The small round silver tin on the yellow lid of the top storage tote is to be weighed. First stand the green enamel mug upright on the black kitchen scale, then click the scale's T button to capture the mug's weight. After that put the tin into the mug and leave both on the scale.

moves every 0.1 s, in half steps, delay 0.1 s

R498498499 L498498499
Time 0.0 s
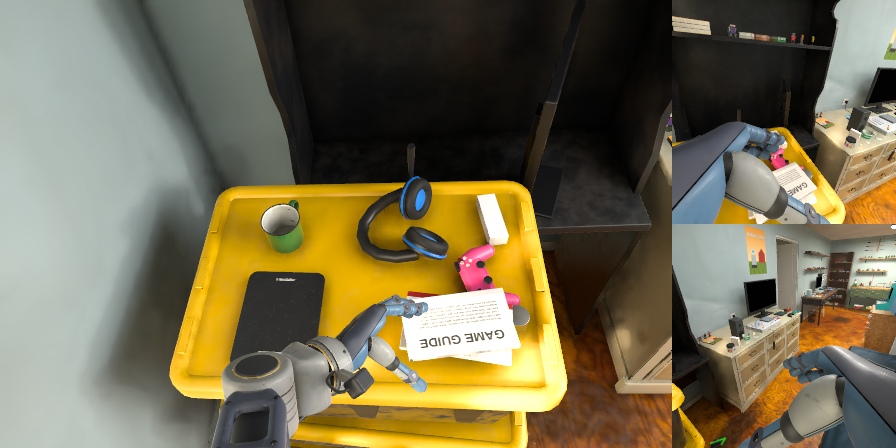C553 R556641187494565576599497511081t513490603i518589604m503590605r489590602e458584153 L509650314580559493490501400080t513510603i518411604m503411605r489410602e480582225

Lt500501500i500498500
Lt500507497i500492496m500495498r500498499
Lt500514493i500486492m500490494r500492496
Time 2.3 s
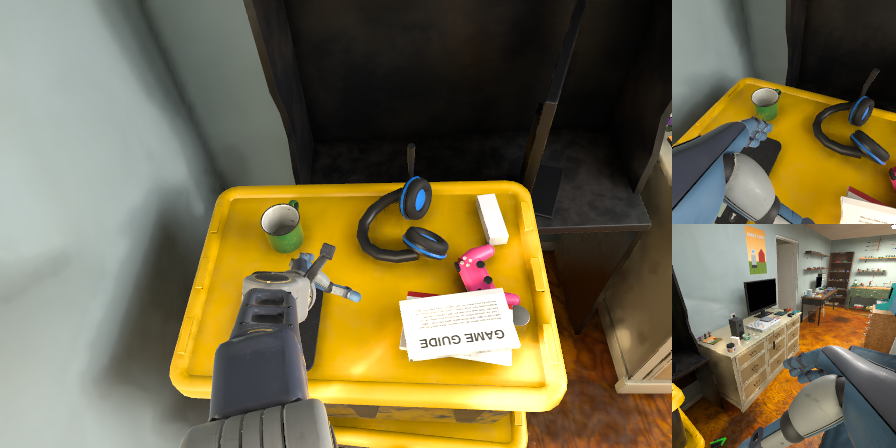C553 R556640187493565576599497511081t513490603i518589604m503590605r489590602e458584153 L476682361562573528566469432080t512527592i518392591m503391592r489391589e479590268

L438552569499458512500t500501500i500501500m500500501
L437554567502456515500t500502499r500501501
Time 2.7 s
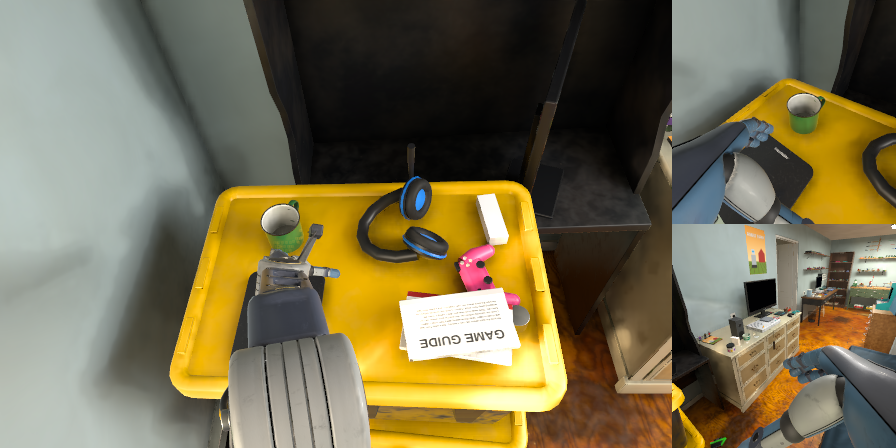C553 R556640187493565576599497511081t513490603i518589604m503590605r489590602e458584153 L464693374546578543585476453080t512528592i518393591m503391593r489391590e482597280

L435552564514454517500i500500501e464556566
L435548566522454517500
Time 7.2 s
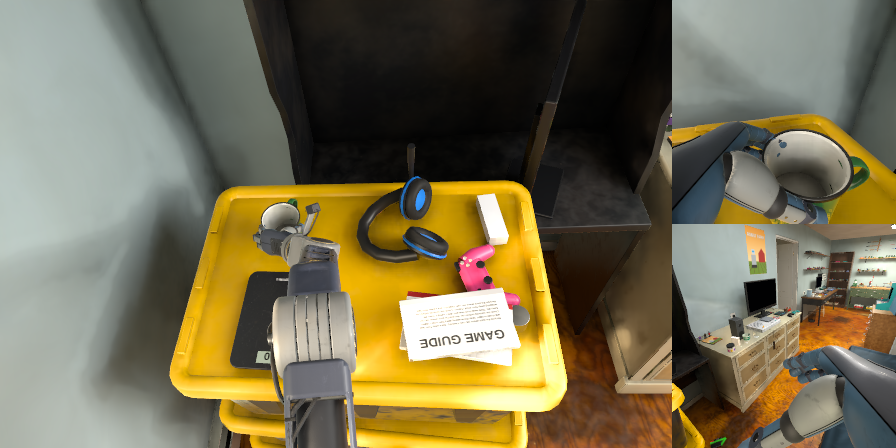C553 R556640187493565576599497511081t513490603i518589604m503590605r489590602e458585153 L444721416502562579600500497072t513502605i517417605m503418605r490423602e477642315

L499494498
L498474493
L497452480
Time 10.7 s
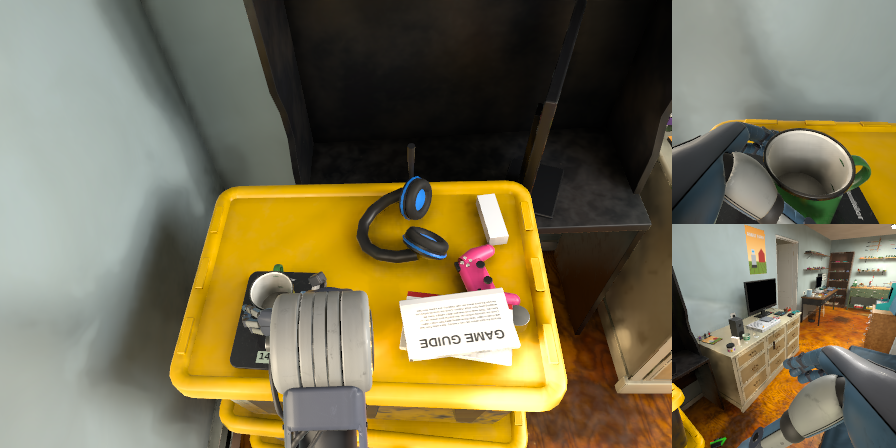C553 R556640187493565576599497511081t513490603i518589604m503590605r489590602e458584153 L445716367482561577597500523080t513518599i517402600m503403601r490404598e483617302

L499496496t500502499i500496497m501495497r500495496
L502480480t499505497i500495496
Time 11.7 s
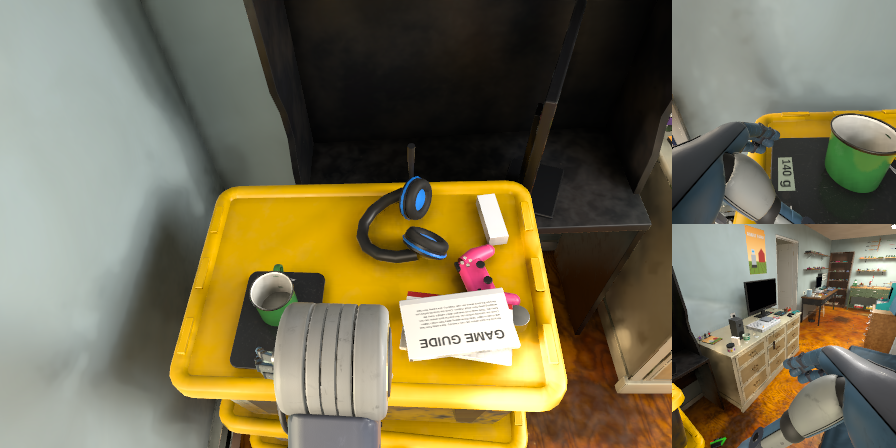C553 R556640187493565576599497511081t513490603i518589604m503590605r489590602e458584153 L455716343483567573597500523080t513518599i517404600m503402600r490401597e488608294

Lt500493502i500505502m500503501
Lt500486504i500509503m500506501
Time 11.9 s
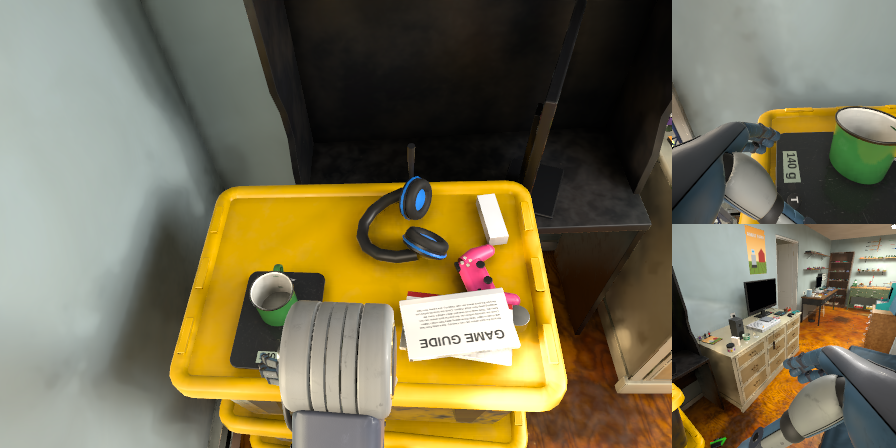C553 R556640187493565576599497511081t513490603i518589604m503590605r489590602e458584153 L456716342483567572597500523080t513518599i517404600m503402600r490402598e489609294

L498500499t500502499i501497499m500499500
Lm500498500
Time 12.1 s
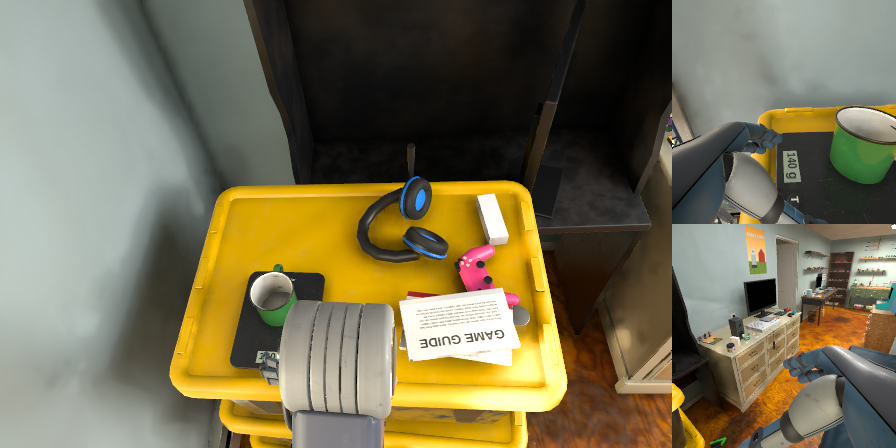C553 R556640187493565576599497511081t513490603i518589604m503590605r489590602e458584153 L456716342483567572597500523080t513510602i517410602m504406601r490402598e489609294

Lt515499501i501491496m500495500
Lt541470500i502489494m500490498r499495498
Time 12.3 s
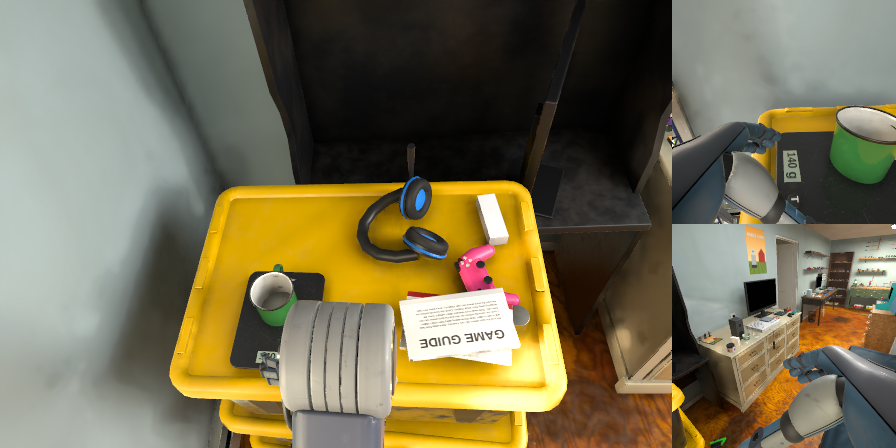C553 R556640187493565576599497511081t513490603i518589604m503590605r489590602e458584153 L456717342483567572597500523080t513516600i518404600m503403601r490402598e489609294

Lt552440487i503481487m500481494r498487494
Lt536421469i504480484m500475488r497485492
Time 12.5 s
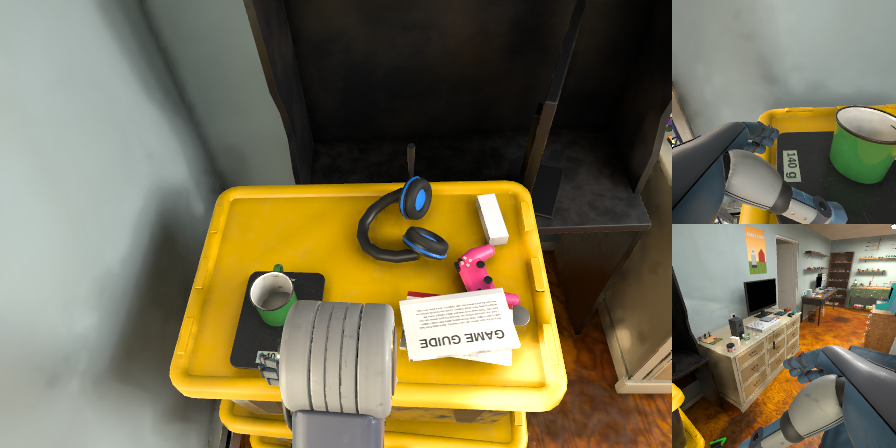C553 R556640187493565576599497511081t513490603i518589604m503590605r489590602e458584153 L456717342483567572597500523080t539502603i519398597m503397600r489399597e489609294

Lt502423462m500478487r497485490
Lt484448472
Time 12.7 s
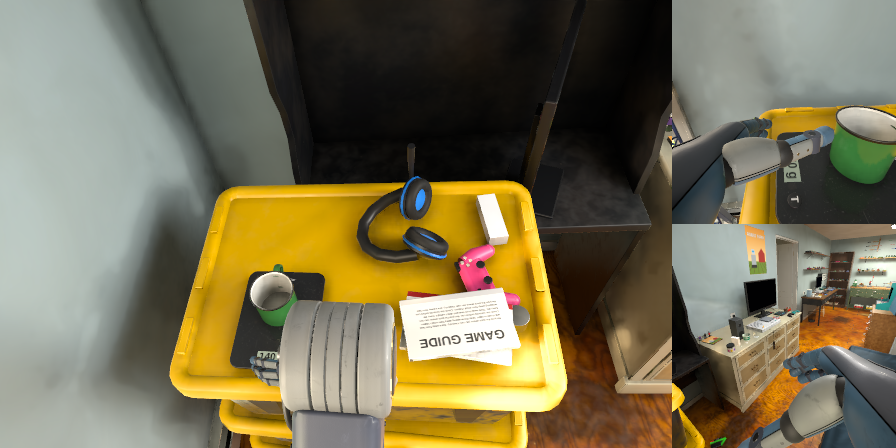C553 R556640187493565576599497511081t513490603i518589604m503590605r489590602e458584153 L456717342483567572597500523058t569453584i521384586m503380593r487389591e489609294

Lt480473486m500496497r498493493
Lt489494500i497508508m500507506r499497497
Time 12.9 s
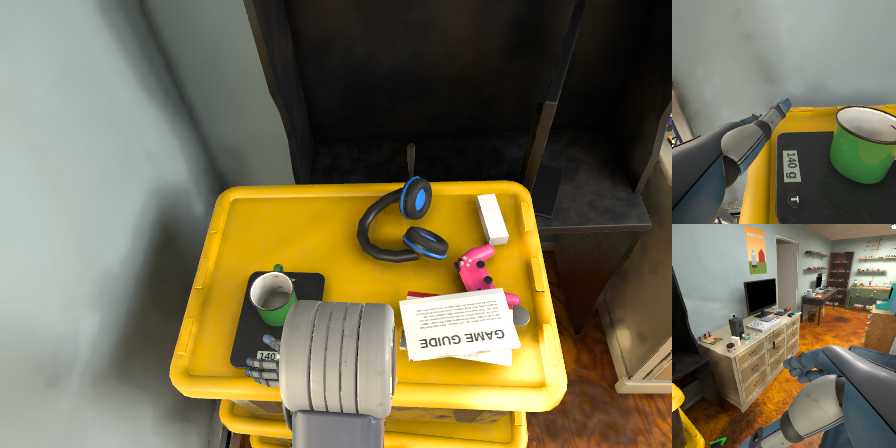C553 R556640187493565576599497511081t513490603i518589604m503590605r489590602e458584153 L456717342483567572597500523030t557419564i522381583m503372587r486382586e489609294

Lt494509508i492532522m500538519r500518512
Lt490523512i492560524m500576505r503558515
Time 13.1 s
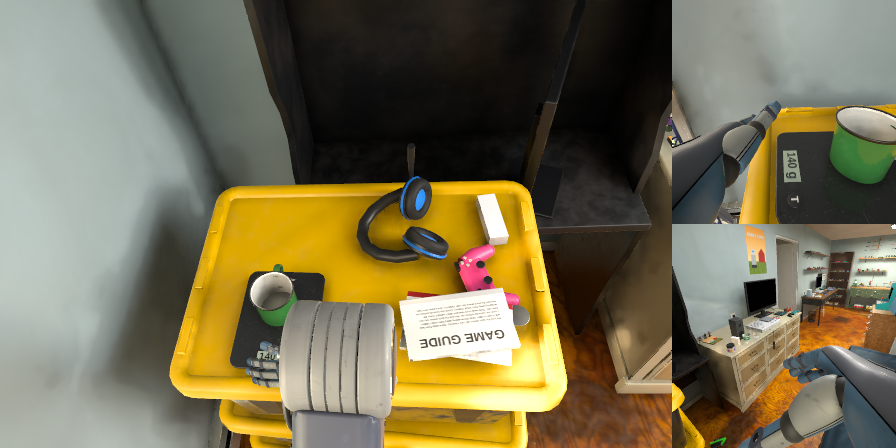C553 R556640187493565576599497511081t513490603i518589604m503590605r489590602e458584153 L456717342483567572597500523018t549416566i519389591m503383595r485383587e489609294

Lt481534508i496568514m502580474r506581487
Lt472539497i499552502m502554458r506565459
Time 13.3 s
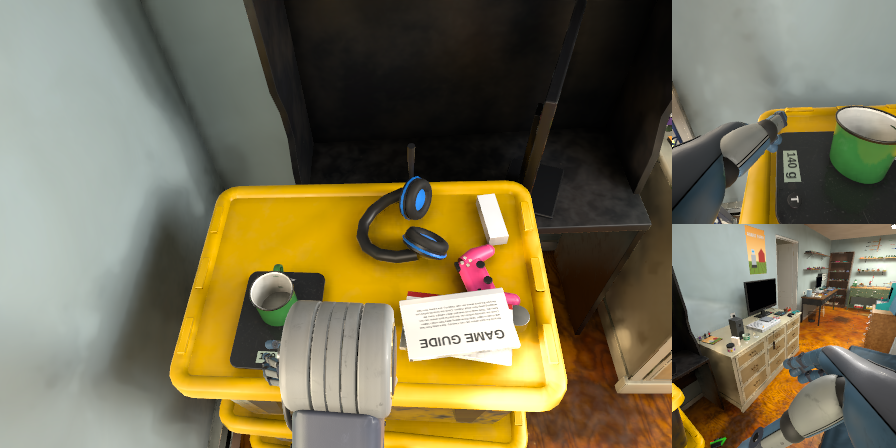C553 R556640187493565576599497511081t513490603i518589604m503590605r489590602e458584153 L456717342483567572597500523000t544428573i514421607m503428603r487417601e489609294

Lt479528494i500527497r504531457
hold
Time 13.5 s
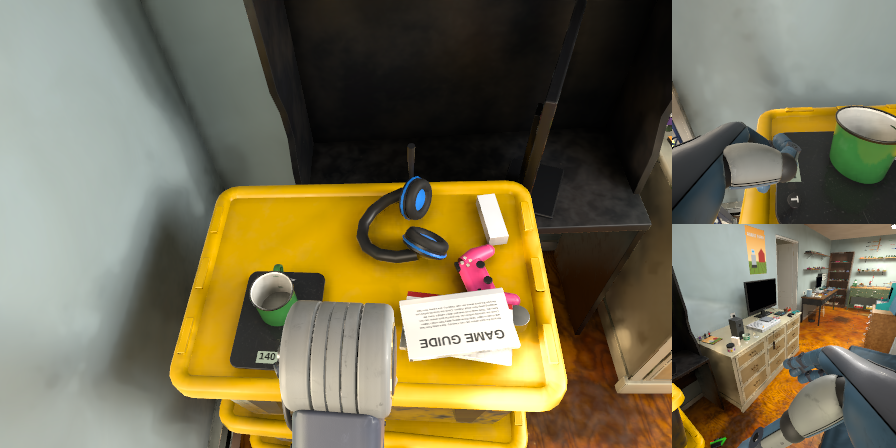C553 R556640187493565576599497511081t513490603i518589604m503590605r489590602e458584153 L456717342483567572597500523000t528451572i514454606m505462570r491465569e489609294

Lt494507497i500502499r500501493
L498502499i500502499
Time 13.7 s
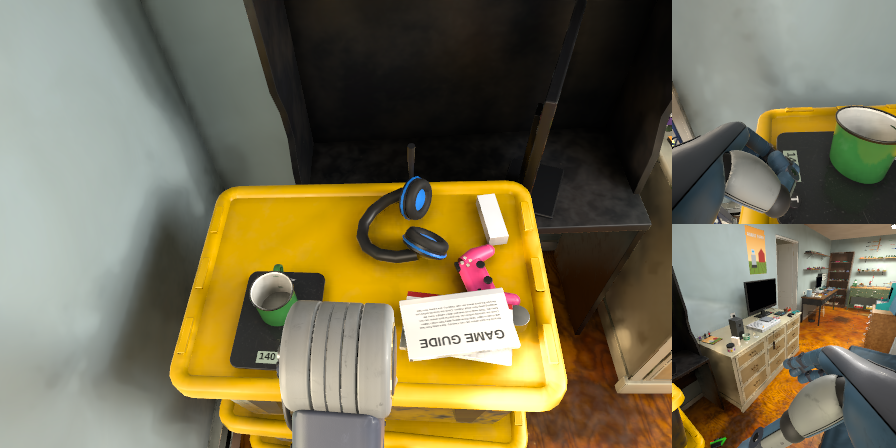C553 R556640187493565576599497511081t513490603i518589604m503590605r489590602e458584153 L456717342483567572597500523000t521461569i514458605m505463563r492466557e489609294

L498520499t498501499r500500499
L498540499t499500499
